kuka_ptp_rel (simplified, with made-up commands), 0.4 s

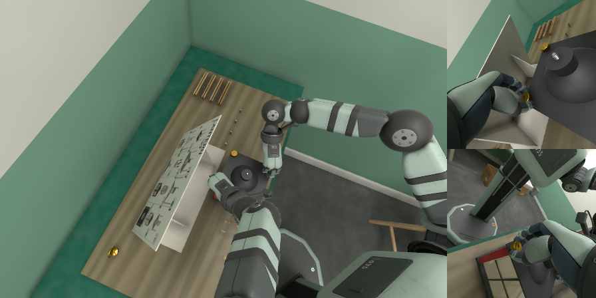R joints 116 0 29 66 -20 -83 -114, 468 -21 192, -7 3 -100, -90 44 7, 16, tips 12 25 104, 20 52 105, 6 53 105, -8 34 55. L joints 139 20 36 125 44 19 6, 497 152 191, 6 1 -100, -100 -6 -7, 16, tips 14 -24 105, 20 -52 106, 6 -53 105, -8 -34 55. Torso joints 726. Base. Camera 388 274 880, 28 -27 -92, -53 -85 8

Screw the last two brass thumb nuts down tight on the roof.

R: PTP_REL {A1 6.68, A2 14.28, A3 5.45, A4 22.37, A5 14.16, A6 32.51, A7 17.35}
R: GRIP(0.2)
R: SET_thumb({thumb_x 0.5, thumb_y 4.4, thumb_z -1.3})
R: SET_index({index_x -0.2, index_y -2.5, index_z -1.0})
R: SET_middle({middle_x -0.5, middle_y -1.7, middle_z -0.7})
R: SET_ring({ring_x 0.0, ring_y 0.0, ring_z -2.5})
L: PTP_REL {A1 0.31, A2 14.75, A3 -10.12, A4 -6.72, A5 -29.27, A6 -19.14, A7 -56.62}
L: GRIP(0.0)
L: SET_thumb({thumb_x 0.3, thumb_y -5.7, thumb_z -2.0})
L: SET_index({index_x 0.1, index_y 1.8, index_z -0.7})
L: SET_middle({middle_x -0.5, middle_y 1.7, middle_z -0.8})
L: SET_ring({ring_x 0.0, ring_y 0.2, ring_z -3.2})
SET_torso({t1 0.9})
